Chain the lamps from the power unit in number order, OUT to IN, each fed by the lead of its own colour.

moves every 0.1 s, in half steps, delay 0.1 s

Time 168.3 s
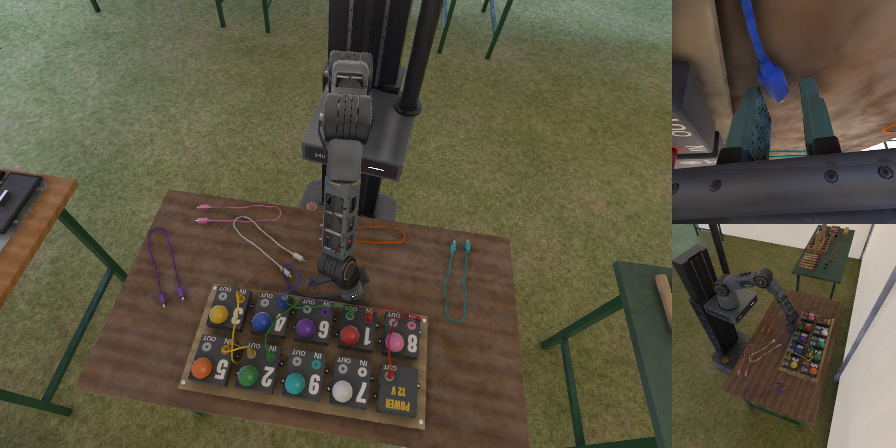C558 R525763358534594508478500598027e512647402

hold
hold
R500500500500500500473
hold
hold
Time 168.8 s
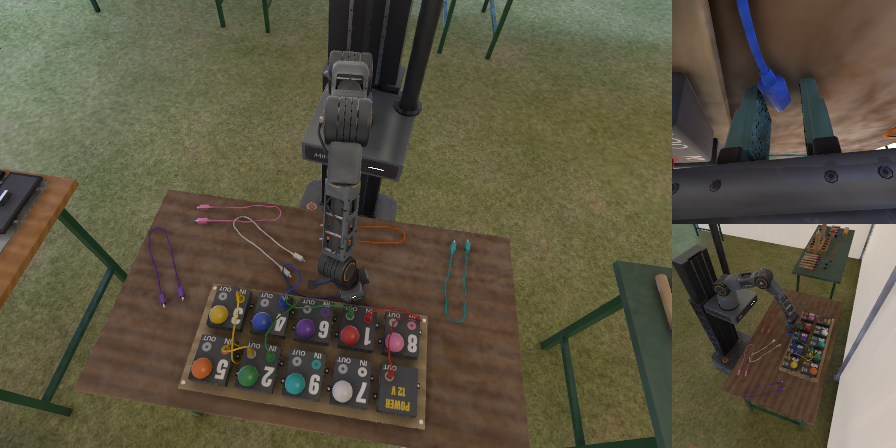C558 R525764358533594508478500598027e512647402

hold
hold
hold
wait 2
R500480500
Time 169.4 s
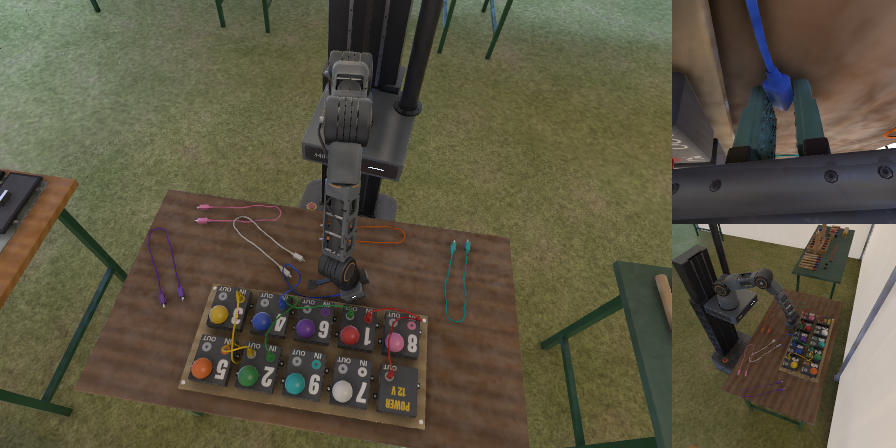C558 R525764358533594508478500598018e512647402

R504464501
R516464501500504500500
R532476504500510500500
R542486506500512500500
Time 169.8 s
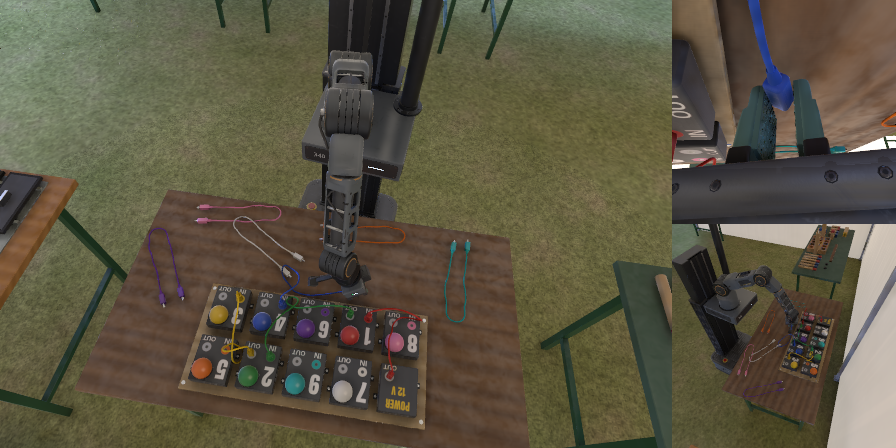C558 R527758358534594507480500598018e514641404

R545492507500512500500
R545496507500512498500
R546498505500512498500
R545502507500512500500
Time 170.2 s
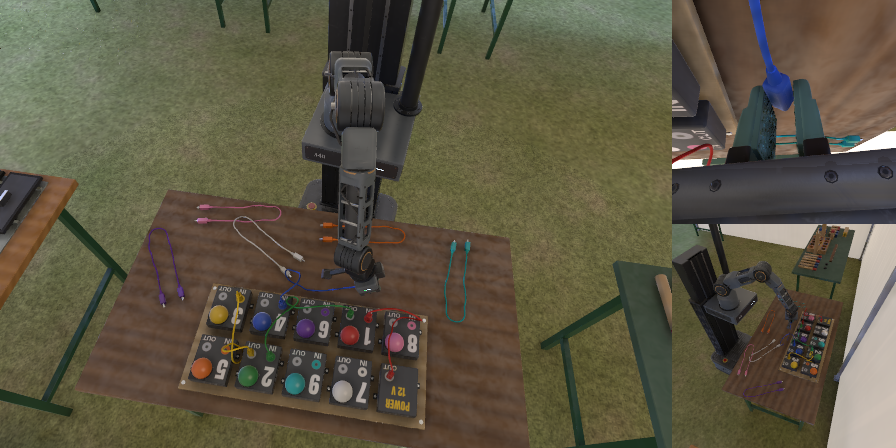C558 R537756360535594504489500599018e519639405

R545504507500512500500
R544510507500512500500
R538518505500512500500
R524532505
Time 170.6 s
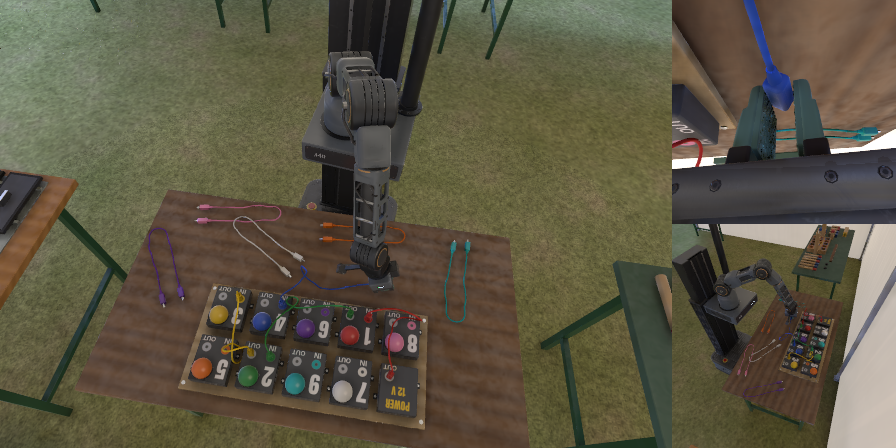C558 R546758361535594501498500600018e525640405

R508538502
R502526500
R500508500500500500510
R500500500500500500509
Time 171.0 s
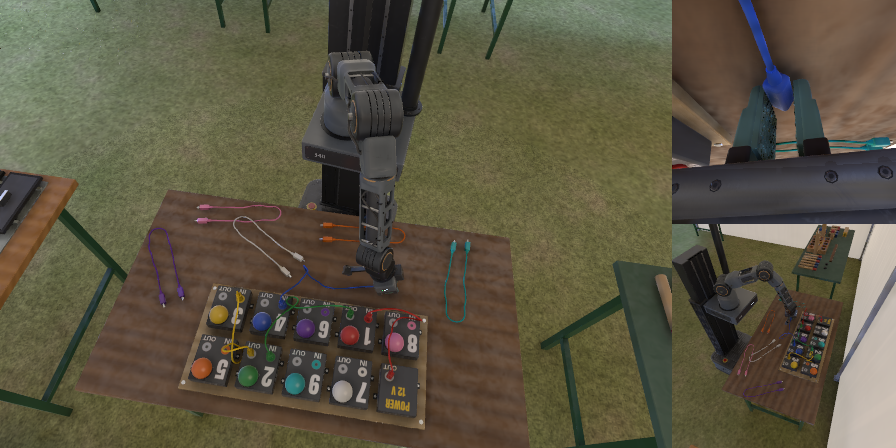C558 R548764361535594500500500600018e526644403

hold
hold
hold
hold
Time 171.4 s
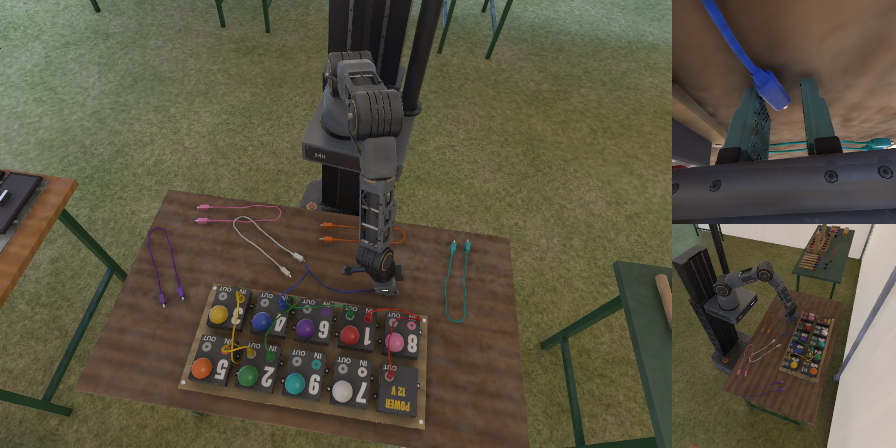C558 R548764361535594500500500600027e526644403

R500498500500500498500
R498496500501500486500
R494492499500500471500
R492492498499500463500
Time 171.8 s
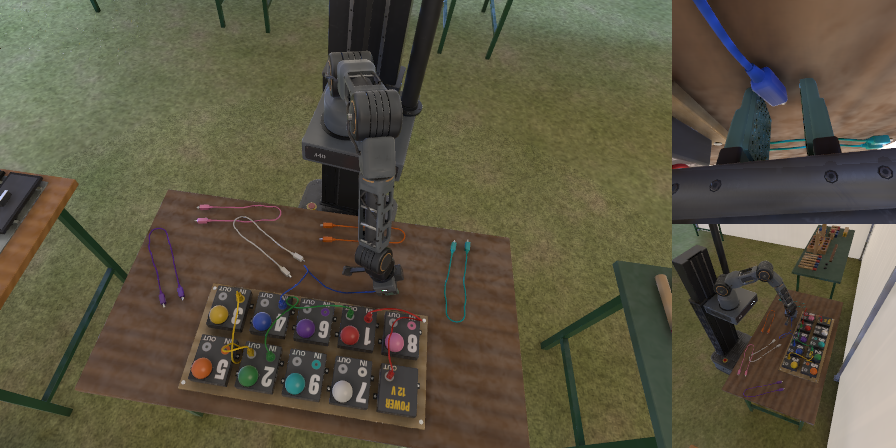C558 R548763361541591501500499600027e523645403

R493492496500500461500
R493494496500500461500
R493496496500500461500
R492496498500500461500
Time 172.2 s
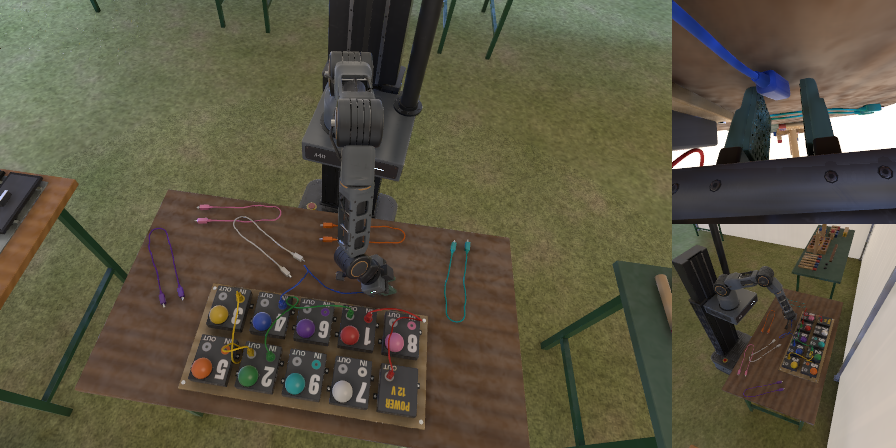C558 R547762361565576500500500600027e514650400

R492496498500500461500
R490498498500500461500
R490500498501502465500
R494500499500502478500
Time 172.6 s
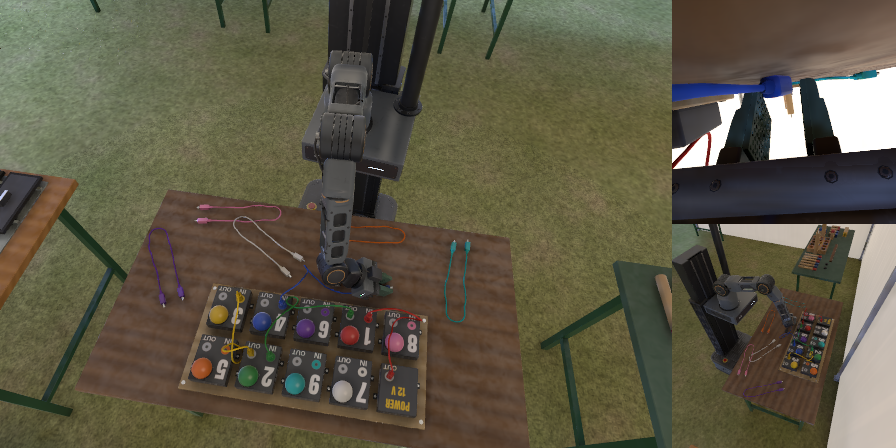C558 R545761360583555500500500600027e507660398

hold
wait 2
R500500500500500500473
hold
hold
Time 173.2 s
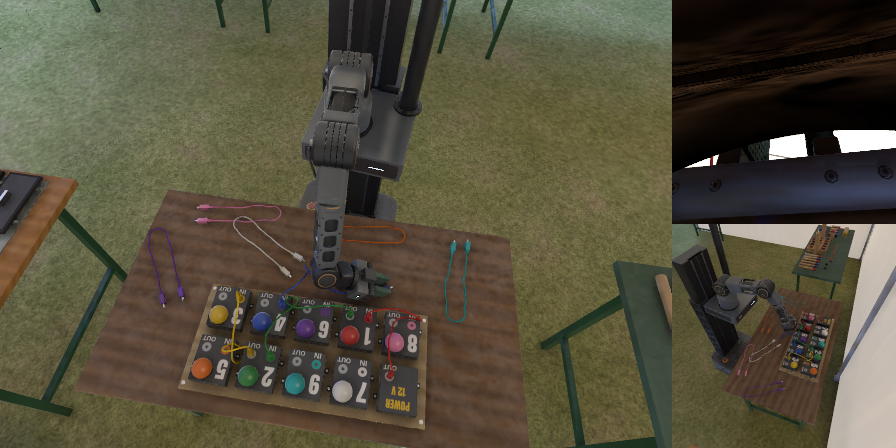C558 R544761360587549500500500600027e506661398

hold
hold
hold
hold
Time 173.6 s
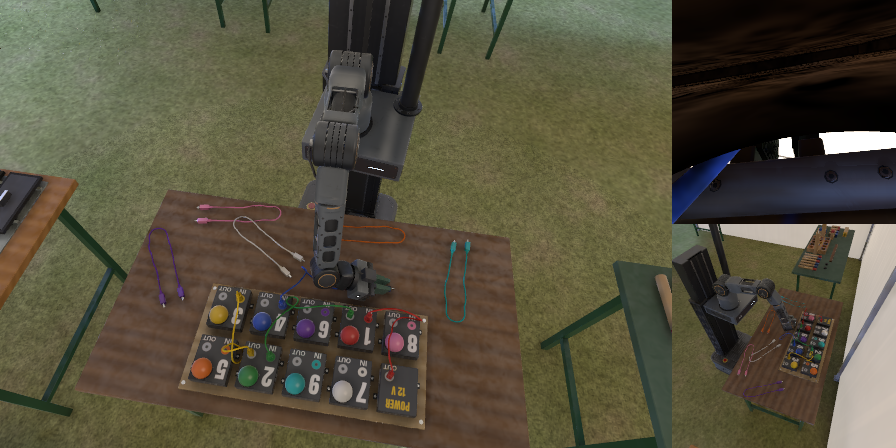C558 R544761360587549500500500600013e506661398

hold
R500474500
R498446500495498503500
R487424504480492508500
R474412507465486513500
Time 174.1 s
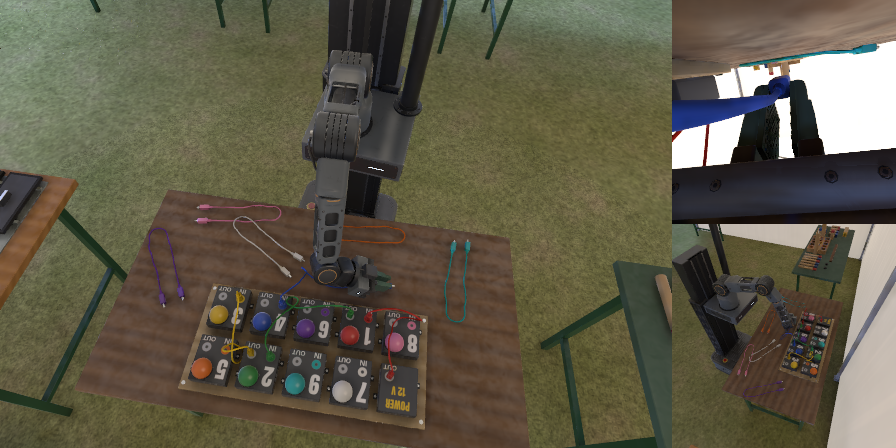C558 R543752360585552498498506600013e506651401

R462410507458484516500
R456414507456482518500
R452422507455482520500
R446428505455484524500
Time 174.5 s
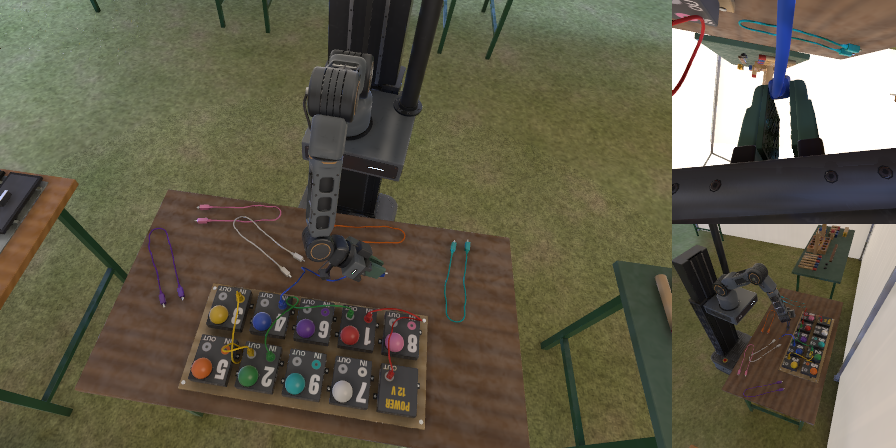C558 R534733362579561490483537592013e504631411

R434436503456486526500
R422444503456488526500
R414454503458488528500
R408462502461488531500
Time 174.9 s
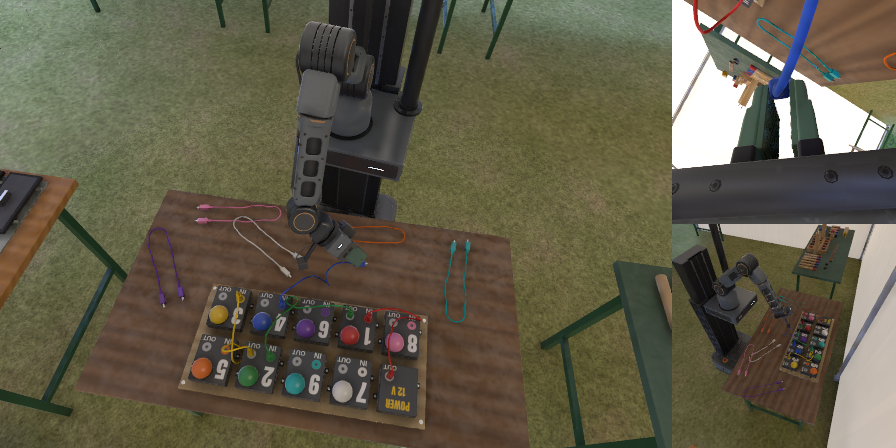C558 R518721363567570475466559573013e500618423

R402470501463488533500
R396476500464486536500
R394482499466486538500
R392486499469486541500
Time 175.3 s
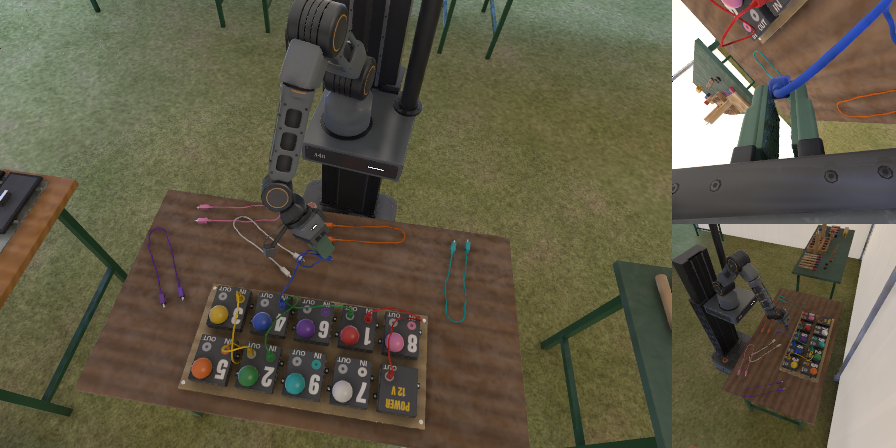C558 R496716363551577461443564552013e495613431

R390490498473484544500
R386492498475484544500
R384494497477482544500
R385496495481482545500
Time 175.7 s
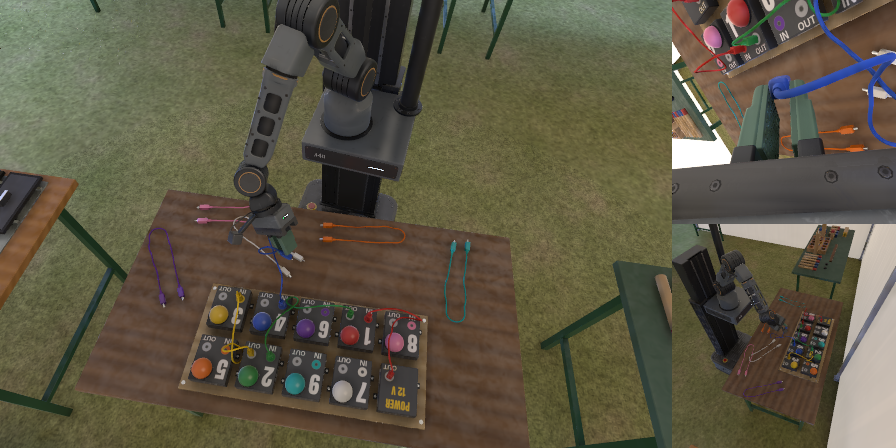C558 R472714363531581451419550532013e490612436

R385502493485480546500
R385508493486480548500
R385518491491478547500
R390530488495476546500
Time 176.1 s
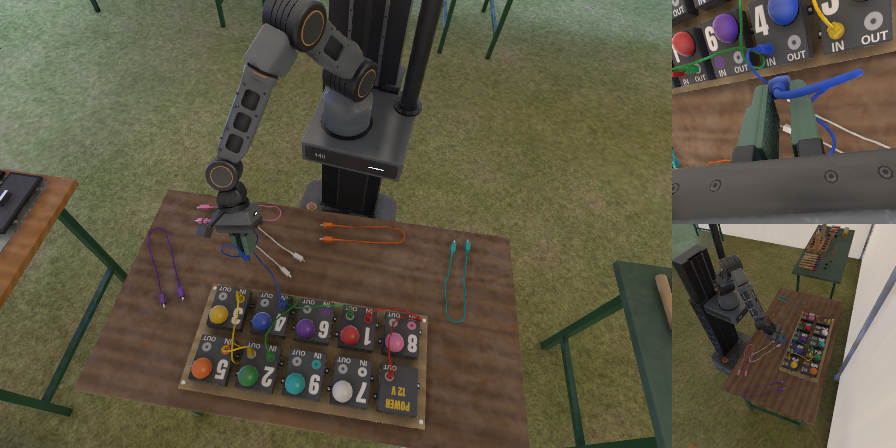C558 R448715362511584446403522514013e483615435

R406556481500472543500
R429580478503470537500
R462602474504480519500
R491612472506492501500
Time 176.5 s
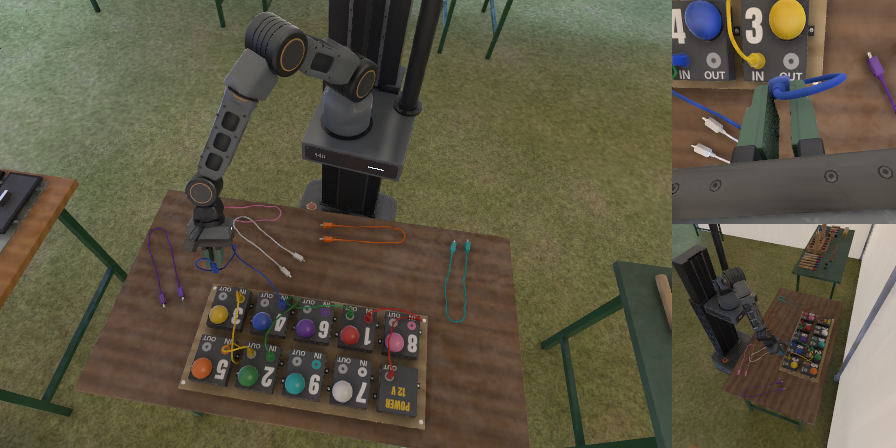C558 R432730358500586448400497495013e473628428

R503598476507496495500
R505572483
R504538491
R503514496500500498500
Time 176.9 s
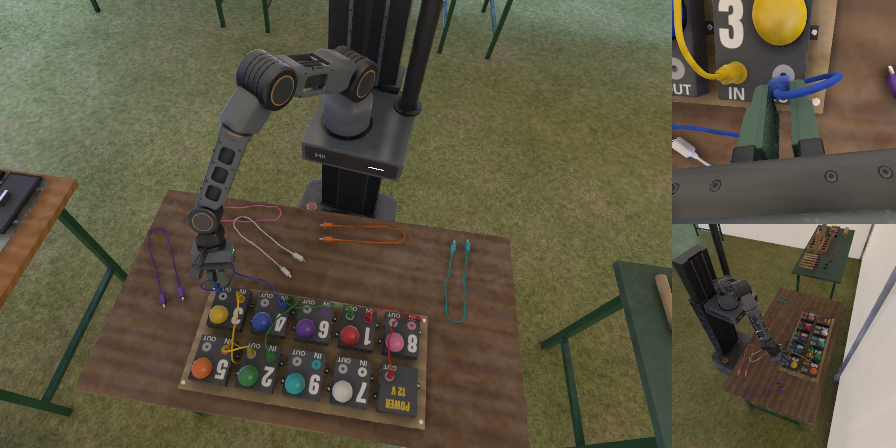C558 R432746354503587451400500493013e470641422

hold
hold
hold
hold
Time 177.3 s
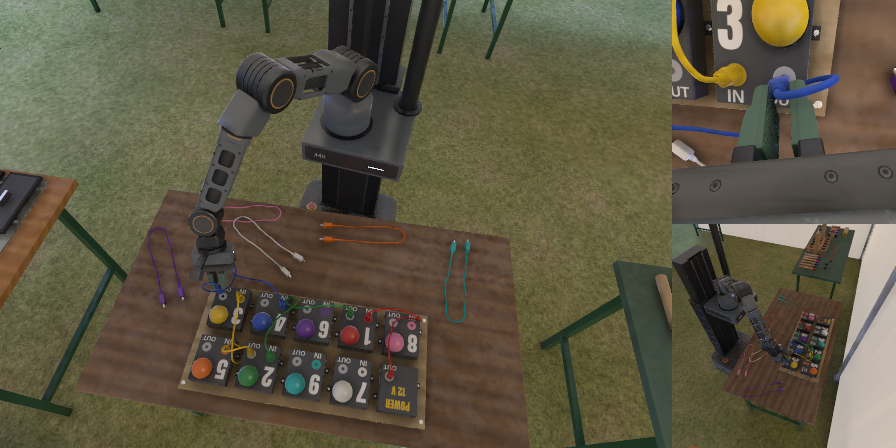C558 R433746354504587451400500493013e470641422

hold
R500496498
R501474496
R501448494
R503436495500498500500
R503436495
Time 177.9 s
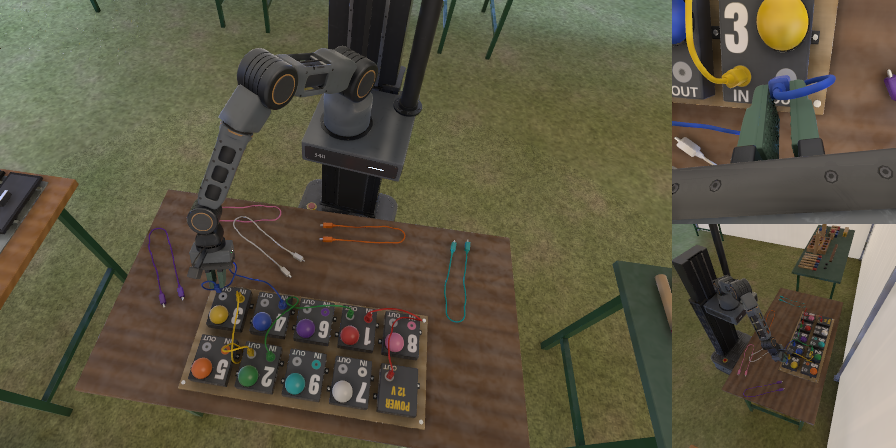C558 R433739353504587451400500493013e472635423

R501436494500498500500
R501434494500498500500
R502436492500498500500
R502436490500498500500
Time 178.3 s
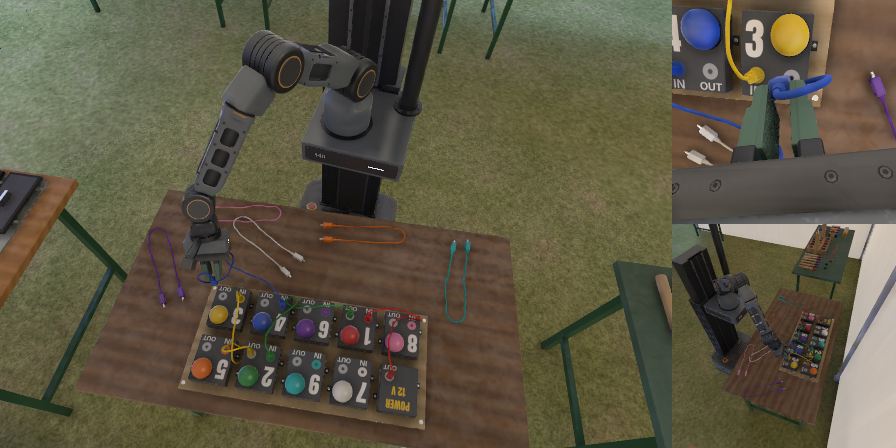C558 R433725352504587451400500491013e475628427

R503438486500498500500
R503448484500498500500
R502492488
R501538496500498500500
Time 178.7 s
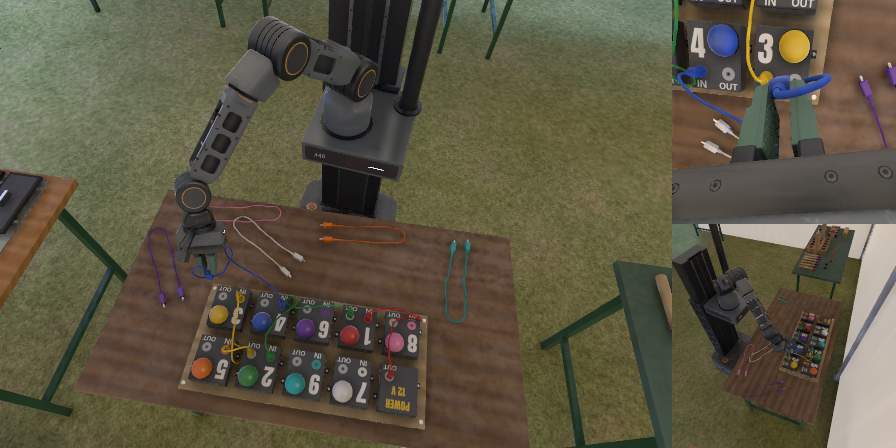C558 R434713349505587452401500490013e477625428

R500562502
R498564508500498500500
R498564510
R496566511
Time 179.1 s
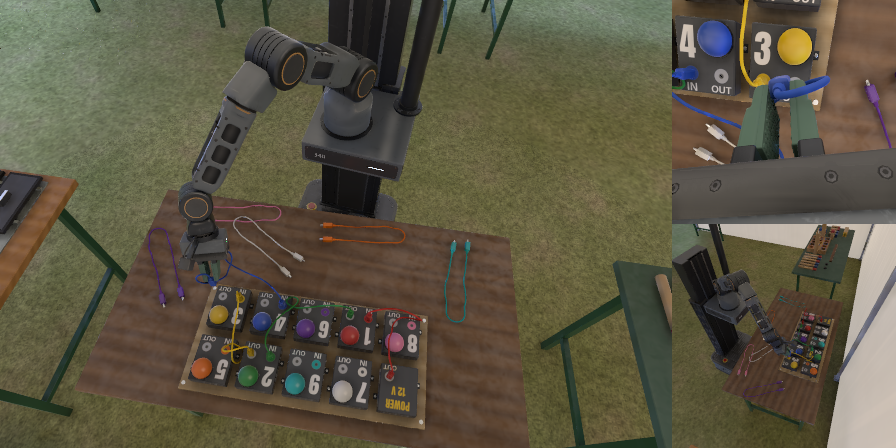C558 R434726350506587452401500489013e474632425

R498564512
R497562514
R497562516
R495558515
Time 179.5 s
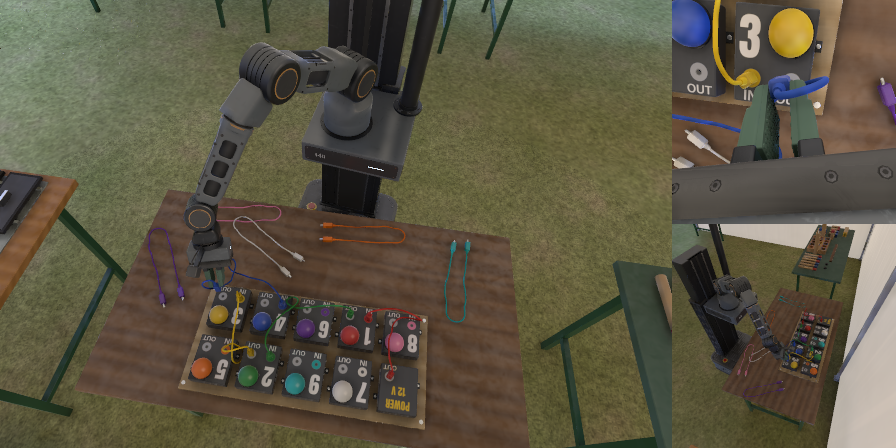C558 R433740352506587452401500489013e470639422

R498536510
hold
hold
hold
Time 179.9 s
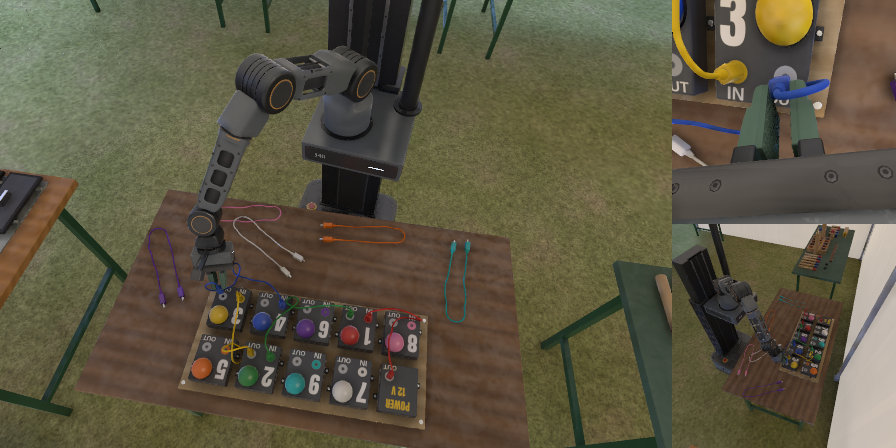C558 R433746354506587452401500489013e469641422

R500500498494514501500
R503500496487528504500
R503500495485534503500
R503498495487534504500
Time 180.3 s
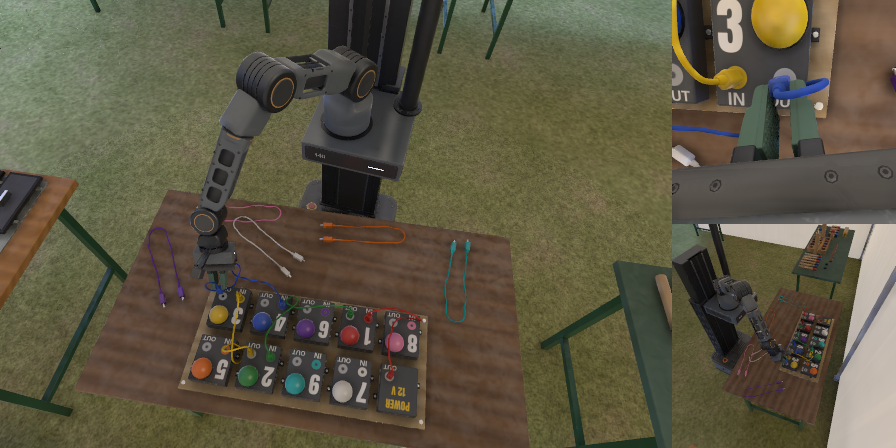C558 R433746354498584446400499502013e471639422

R501500496487534504500
R501500496487532504500
R501500496487530502500
R501498496489530502500
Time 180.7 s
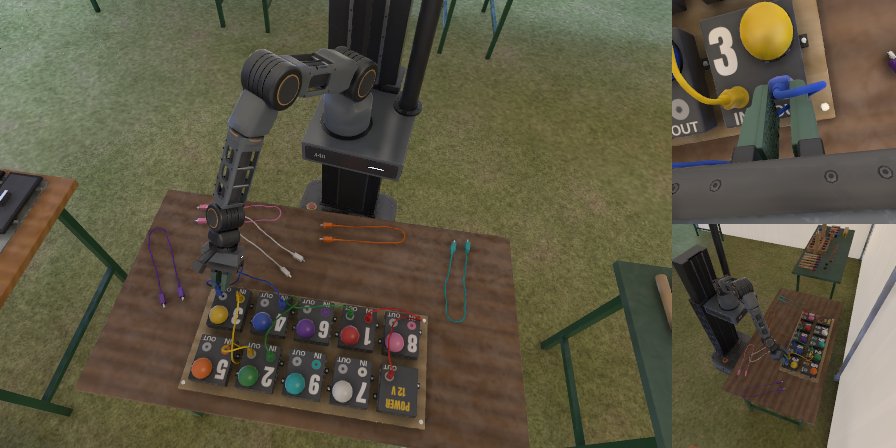C558 R434746353483579441403498525013e474638420

R501498494487532504500
R499498494487530504500
R498500498494522501500
R500500502502508498500
